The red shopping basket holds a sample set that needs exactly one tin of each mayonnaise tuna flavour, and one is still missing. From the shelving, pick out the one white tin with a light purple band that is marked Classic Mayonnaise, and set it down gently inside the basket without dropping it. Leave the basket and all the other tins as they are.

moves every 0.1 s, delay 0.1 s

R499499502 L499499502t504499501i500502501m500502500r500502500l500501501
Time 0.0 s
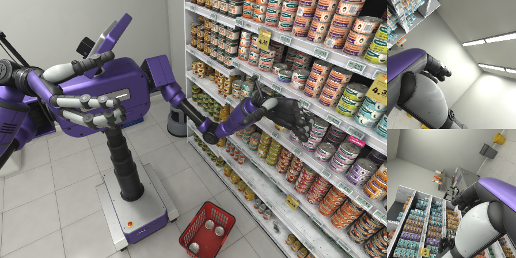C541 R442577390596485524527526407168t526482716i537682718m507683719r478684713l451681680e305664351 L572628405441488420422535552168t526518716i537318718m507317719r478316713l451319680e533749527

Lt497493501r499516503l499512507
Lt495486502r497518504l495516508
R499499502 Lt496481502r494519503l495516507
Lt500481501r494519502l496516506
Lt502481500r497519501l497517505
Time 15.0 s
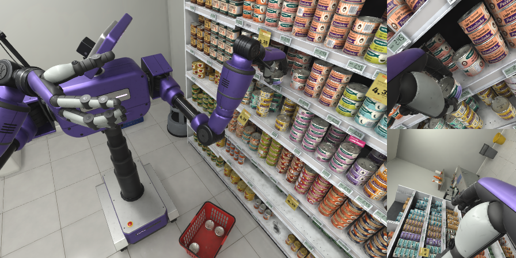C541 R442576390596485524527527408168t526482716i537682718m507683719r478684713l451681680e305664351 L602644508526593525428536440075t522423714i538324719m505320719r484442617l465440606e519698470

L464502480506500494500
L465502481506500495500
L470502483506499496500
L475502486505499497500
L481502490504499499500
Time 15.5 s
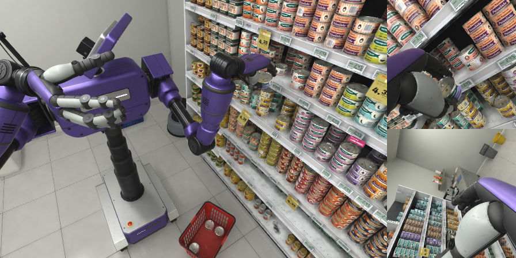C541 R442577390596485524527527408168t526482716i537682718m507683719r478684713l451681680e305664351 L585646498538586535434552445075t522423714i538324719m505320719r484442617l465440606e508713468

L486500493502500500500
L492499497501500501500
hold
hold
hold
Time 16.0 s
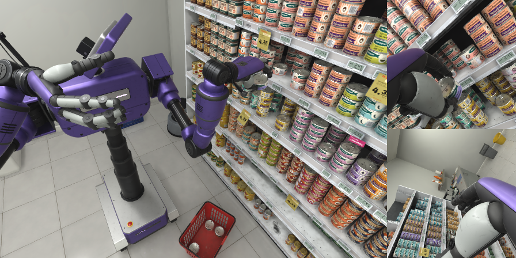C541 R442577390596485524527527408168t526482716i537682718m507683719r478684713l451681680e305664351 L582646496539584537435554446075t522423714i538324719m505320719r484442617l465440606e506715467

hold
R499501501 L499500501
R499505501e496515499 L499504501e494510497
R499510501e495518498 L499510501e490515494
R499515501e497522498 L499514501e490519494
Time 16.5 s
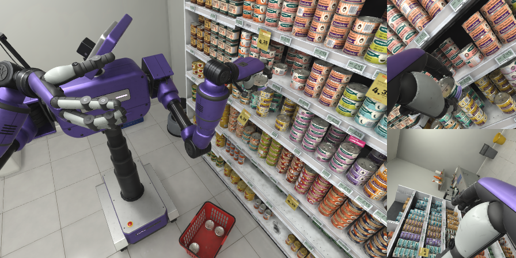C541 R442580390596486524527527408168t526481716i537682718m507683719r478684713l451681680e304666351 L582649496538585536434552446075t522423714i538324719m505320719r484442617l465440606e504717465

R499516501e498526498 L499515501e491523495
R500520502e498529498 L499520501e490527495
R500524502e497532497 L499524501e490530496
R499525501e497533497 L500524500e491530497
R499522501e498531497 L499520501e494527497
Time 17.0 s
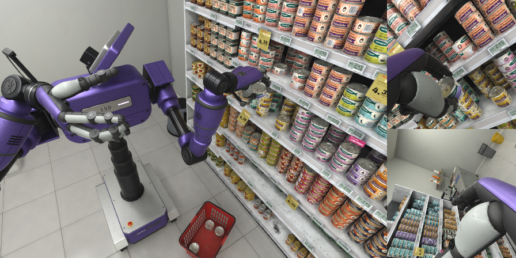C541 R442592389596485524527527407168t526481716i537682718m507683719r478684713l451681680e303677349 L582662496538585536434553446075t522423714i538324719m505320719r484442617l465440606e499729462

R499520502e499530497 L499519501e495526497
R499518502e501528497 L499517502e496524497
R499518502e501528497 L499518501e497524497
R499519501e500528497 L499519501e497525497
R499521501e500530497 L499520501e496527497
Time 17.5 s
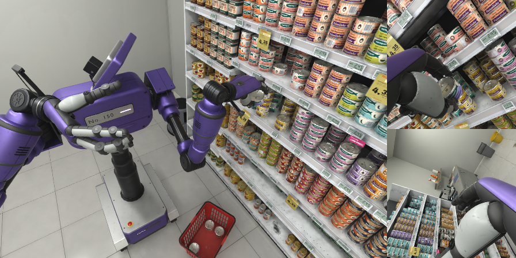C541 R442605389596485524527527407168t526481716i537682718m507683719r478684713l451681680e303688348 L582674496538585536434553446075t522423714i538324719m505320719r484442617l465440606e497740459

R499519501e501530497 L499519501e497526497
R500519502e502530497 L499519501e497526497
R499519502e502529497 L499518501e497525497
R499518501e501528497 L499517501501499499500e498524497
R499519501e501529496 L499518501e498526497
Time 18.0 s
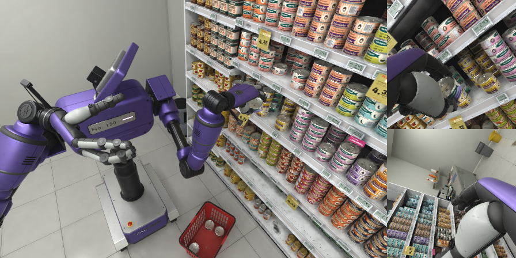C541 R442615389596485524527527407168t526481716i537682718m507683719r478684713l451681680e304699346 L582684496539585537435553446075t522423714i538324719m505320719r484442617l465440606e496752457

R500521502e502531496 L499520501501500500500e498527497
R500521502e502531496 L499521501e497527497
R499520502e501531496 L499520501e497526497
R498518502e502529496 L499518501e498525497
R499517502e502528496 L499517501e499524496
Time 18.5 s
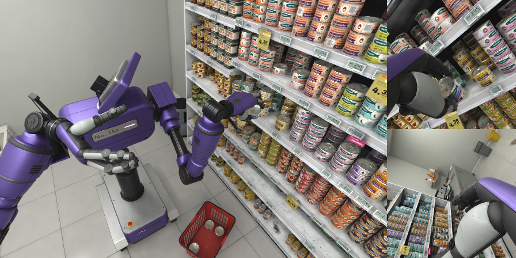C541 R442627389596485524527527407168t526481716i537682718m507683719r478684713l451681680e305710344 L582696496538585537434553446075t522423714i538324719m505320719r484442617l465440606e495763454

R500519502e502529496 L499519501e498526496
R500521501e502531495 L499520501e498527496
R499521501e502532495 L499520501e498527496
R498520502e502531495 L499520501e497527496
R499519503e501530495 L499519502e497526496
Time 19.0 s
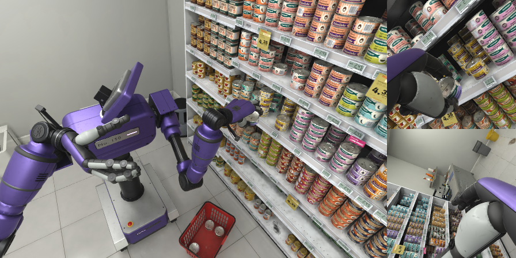C541 R442639389596485524527527407168t526481716i537682718m507683719r478684713l451681680e306720342 L582708496538585537434553446075t522423714i538324719m505320719r484442617l465440606e495775450

R499518502e501528495 L499517502e497525496
R499516502e502527495 L499515502e498523495
R498513503e503525495 L499513501e499520494
R498509504e502521496 L498509501e498516494
R499504503 L498504502e496512497
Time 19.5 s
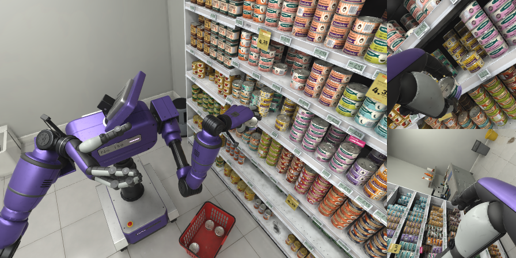C541 R442648389596485524527527408168t526481716i537682718m507683719r478684713l451681680e308728340 L582717496538585537434553446075t522423714i538324719m505320719r484442617l465440606e494783445

R499500503 L498499502e495508500
L499498502500500499500
R499501501
hold
hold
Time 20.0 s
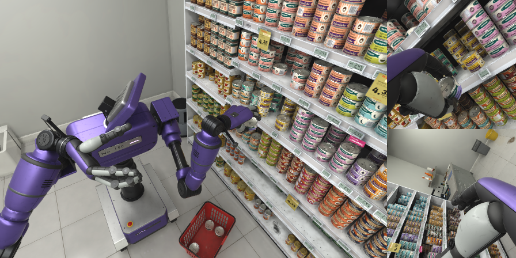C541 R442648390596485524527527408168t526481716i537682718m507683719r478684713l451681680e308728340 L582717496539585537435553446075t522423714i538324719m505320719r484442617l465440606e493783445

L490509499501497496500e509532517
L482520496501495491500e520556535
L478530493502495488500e525569548
L476534493502494489500e522564552
L474537493500494489500e512557551
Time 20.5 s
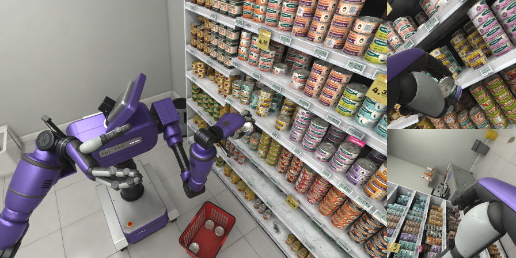C541 R442648390596486524527527408168t526481716i537682718m507683719r478684713l451681680e308729340 L573728494552575542450566444075t522423714i538324719m505320719r484442618l465440606e502810464

L474540492499495489500e496552546
L474544491498497490500e483550541
L475547490498499491500e477547541
L476548490497500491500e475543543
R499498502 L478549491497502491500e476539546
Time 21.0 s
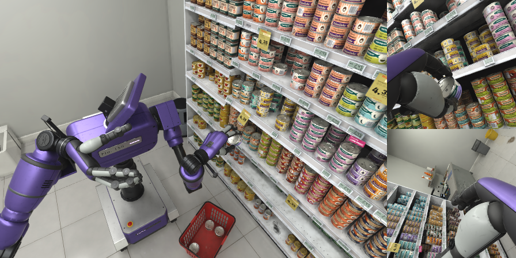C541 R442648390596485524527527408168t526481716i537682718m507683719r478684713l451681680e308728340 L559754487571557541473576441075t522423714i538324719m505320719r484442618l465440606e495840493

L480550490497504493500e477535547
L482552489497506494500e477530547
L484551489497508495500e479525547
L485551489496509497500e481520546
L487551489497510499500e484515544
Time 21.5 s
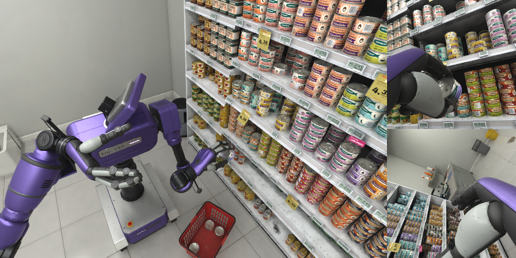C541 R442648390596485524527527408168t526481716i537682718m507683719r478684713l451681680e308728340 L551781480585546525476577441075t522423714i538324719m505320719r484442618l465440606e486857525

L489551488498510501500e485512541
L491551487498511502500e474512537
L492549487498511503500e462512533
L491549487498511504500
L492548486499510505500
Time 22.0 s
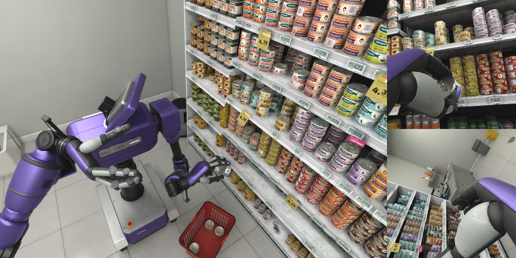C541 R442648390596485524527527408168t526481716i537682718m507683719r478684713l451681680e308728340 L547809471588547506463575445075t521423714i538324719m505320719r484442618l465440606e473864550

L493548485499510506500
L494547484500509507500e491501517
L493547484500508509500e493501511
L494546483501507510500e491501505
L494545482501506511500e489501500
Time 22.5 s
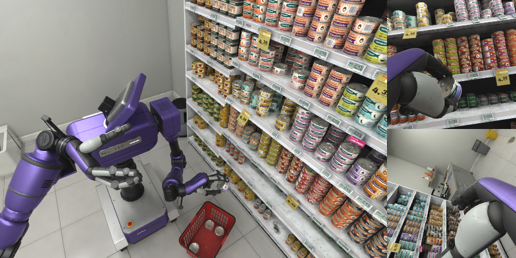C541 R442648390596485524527527408168t526481716i537682718m507683719r478684713l451681680e308728340 L543837460581558493447569452075t521423714i538324719m505320719r484442618l465440606e468864562

L494544482501505512500e488502494
L493544481502504513500e487502489
L492544480502503514500e486502483
L492543479502501514500e486502477
L492543479503500515500e485501472
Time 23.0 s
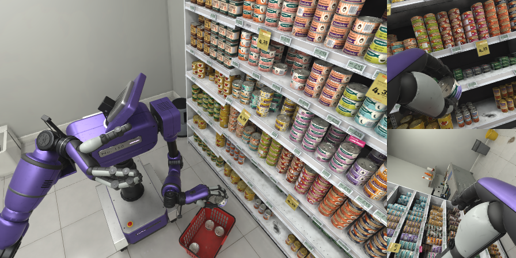C541 R442648390596485524527527408168t526481716i537682718m507683719r478684713l451681680e308728340 L539862450567573491431558456075t521423714i538324719m505320719r484442618l465440606e460865557

L492542478503499516500e485500467
L491541478503498517500e485499462
L490542477504497517500e494498459
L490541476504495517500e509495457
L491539477504494517500e518493456
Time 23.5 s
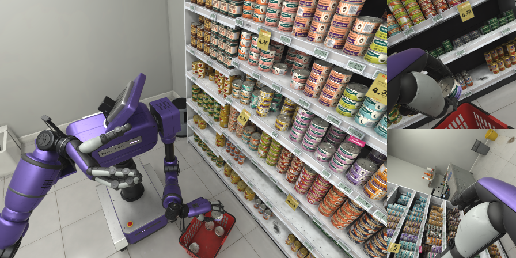C541 R442648390596485524527527408168t526481716i537682718m507683719r478684713l451681680e308728340 L532891437541591502420537452075t521423714i538324719m505320719r484442618l465440606e455864539

L492536479504494517500e519491457
L492532481504494517500
L493526483503495515500
L494520487502496512500e491491467
R499499502 L496515491501497508500e492493475
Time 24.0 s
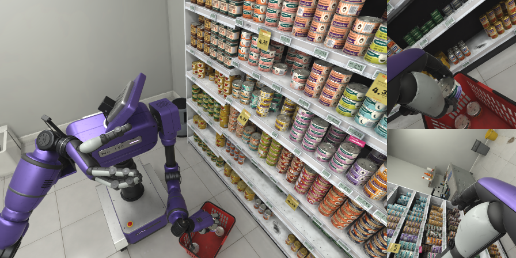C541 R442648390596485524527527408168t526481716i537682718m507683719r478684713l451681680e308728340 L527908429515598513419520444075t521423714i538324719m505320719r484442618l465440606e457860518

L497508494500498505500e495495483
L498501497
hold
hold
hold
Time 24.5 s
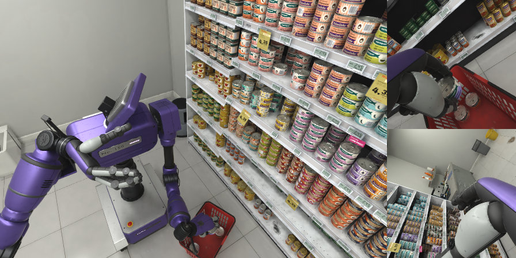C541 R442648390596485524527527408168t526481716i537682718m507683719r478684713l451681680e308728340 L526910427512598513419517443075t521423714i538324719m505320719r484442618l465440606e455859514

hold
hold
L501499500
hold
hold
hold
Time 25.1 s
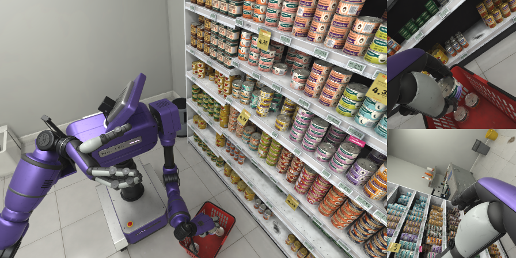C541 R442648390596485524527527408168t526481716i537682718m507683719r478684713l451681680e308728340 L527910427512598513419517444075t521423714i538324719m505320719r484442618l465440606e455859514

L500509501499501501500e509499499
L501521501498501503500e517500504
L502531503497500504500e524501508
L503535504496500505500e529501510
L503539504496500506500e524501510
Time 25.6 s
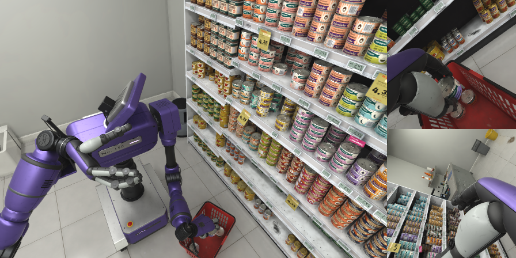C541 R442648390596485524527527408168t526481716i537682718m507683719r478684713l451681680e308728340 L527921427508599510418513443075t521423714i538324719m505320719r484442618l465440606e464860520

L503540504496500506500e512501507
L502540503496501506500e503501504
L502539503496501505500e500500502
L501537503497500503500e500499499
L500536502
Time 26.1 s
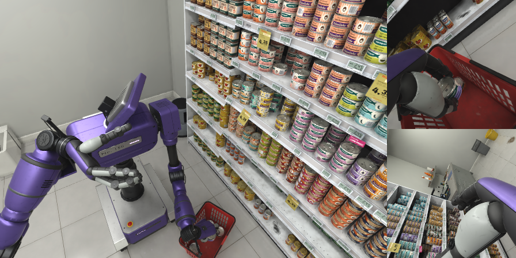C541 R442648390596485524527527408168t526481716i537682718m507683719r478684713l451681680e308728340 L527946429498600504418501443075t521423714i538324719m505320719r484442618l465440606e466860523

L500536500
L500536500
L500535500e513496492
L499535501e517495491
L501533501e510494488
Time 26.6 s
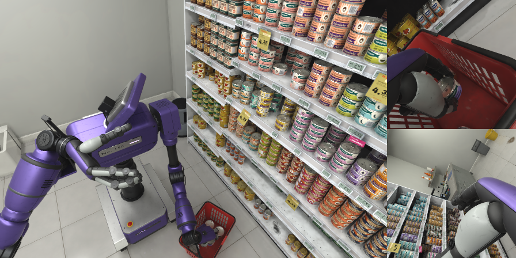C541 R442648390596486524527527408168t526481716i537682718m507683719r478684713l451681680e308728340 L527968429498600505418501443074t521423714i538324719m505320719r484442618l465440606e469859519

L501529500e504494485
L500523501e502494486
L500516501
L500509500
L500506500
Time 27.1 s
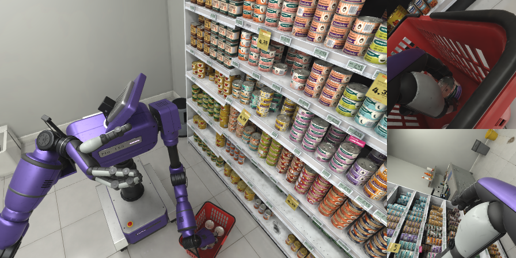C541 R442648390596485524527527408168t526481716i537682718m507683719r478684713l451681680e308728340 L527980428498600504418501443074t521423714i538324719m505320719r484442618l465440606e470857514

L499506501
L499505500
L500505500
L500506501e508494490
L500505501e509495493
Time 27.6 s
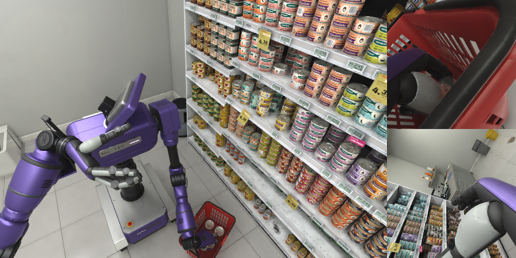C541 R441648390596485524527527408168t526481716i537682718m507683719r478684713l451681680e308728340 L527983428499600504418502443074t521422714i538325719m504320719r484442618l465440606e471856512

L500503502e505497494
Le503497495
hold
Lt504512504i500497500m500488499
Lt512523503i501493499m500484497
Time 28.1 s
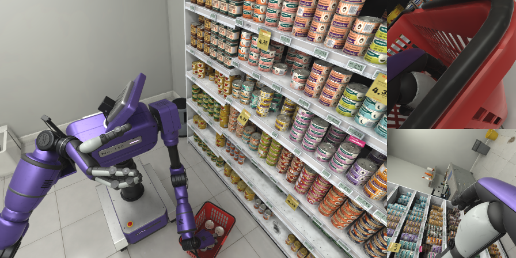C541 R442648390596485524527527408168t526481716i537682718m507683719r478684713l451681680e308728340 L527984428500600504418502443080t524426716i538323719m505315719r484442618l465440606e472856511

Lt515522503i501491498m500482496
L500499501498500501500t506519501i500493498m500491499
L500498500t494515501i499496499m502501502
Lt491508500m502506502
Lt494502500i499499500
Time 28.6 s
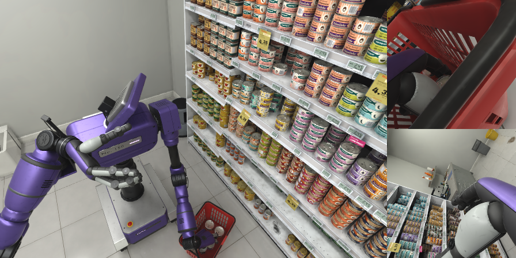C541 R442648390596485524527527408168t526481716i537682718m507683719r478684713l451681680e308728340 L527985429498600503418500443118t528454718i538314717m506305718r484442618l465440606e472857513

Lt498498500i499498500
Li500497499m501501501
Li500497499
Lt500499500
hold
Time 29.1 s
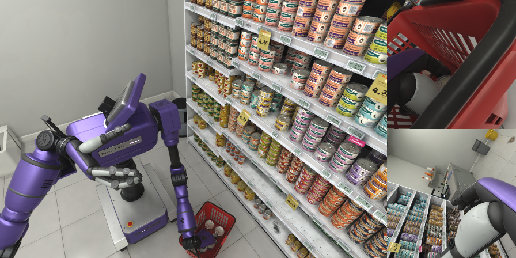C541 R442648390596485524527527408168t526481716i537682718m507683719r478684713l451681680e308728340 L527985429498600503418500443116t526451718i538310716m507308719r484442618l465440606e472857513

hold
L500490500
L500482500
L500477500
L499477501
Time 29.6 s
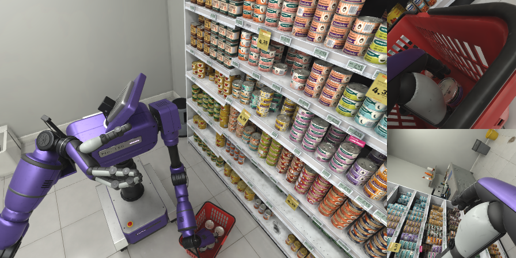C541 R442648390596485524527527408168t526481716i537682718m507683719r478684713l451681680e308729340 L528978428498600502418500443116t526451718i538310715m507308719r484442618l465440606e472858517

L499475501
L500471500
L500465500
L500459500
L500455500e507498499
